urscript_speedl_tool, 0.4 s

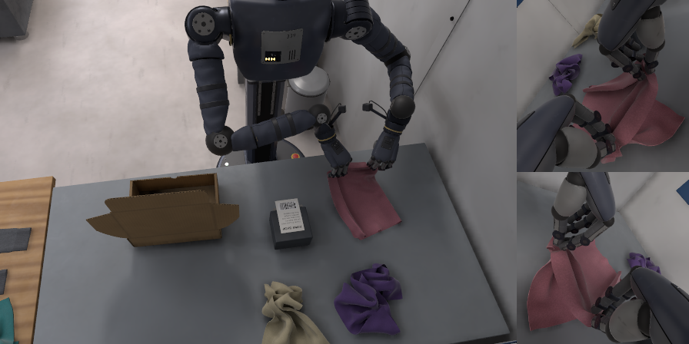R 294 1096 635, 1 100 -10, 69 -8 -72, 0, tips 14 39 125, 22 53 127, 4 54 126, -13 47 122, -28 49 109. L 420 1094 658, 1 100 0, 38 0 93, 0, tips 18 -42 125, 23 -50 124, 8 -52 128, -13 -47 122, -28 -49 109. Base. Camera 1196, 2 87 49, 100 -3 0

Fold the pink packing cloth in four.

speedl(in_tool([-0.061, 0.009, -0.122, -0.13, -0.10, 0.03]), a=5) # right
rq_move(255) # right
set_thumb([0.000, 0.000, 0.000]) # right
set_index([0.000, 0.000, 0.000]) # right
set_middle([0.000, 0.000, 0.000]) # right
set_ring([0.000, 0.000, 0.000]) # right
set_little([0.000, 0.000, 0.000]) # right
speedl(in_tool([0.020, -0.052, -0.127, 0.02, 0.00, 0.02]), a=5) # left
rq_move(254) # left
set_thumb([0.000, 0.000, 0.000]) # left
set_index([0.000, 0.000, 0.000]) # left
set_middle([0.000, 0.000, 0.000]) # left
set_ring([0.000, 0.000, 0.000]) # left
set_little([0.000, 0.000, 0.000]) # left
set_base([0.000, 0.000, 0.000])
